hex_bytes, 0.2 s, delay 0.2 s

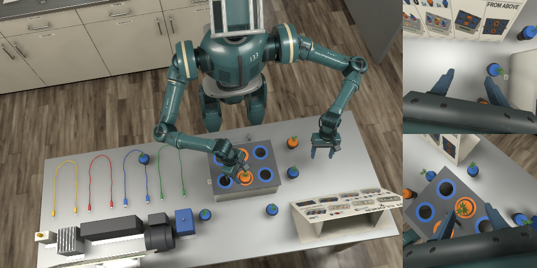R 56 1375 478, 35 92 -18, -45 0 -89, 63. L 415 1433 575, -1 94 -34, -100 0 3, 66. Base. Camera 1617, -7 90 44, 100 8 0

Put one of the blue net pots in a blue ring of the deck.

6CB9D383083B7DD76266E9CD9778917A97F18DA66F800800800
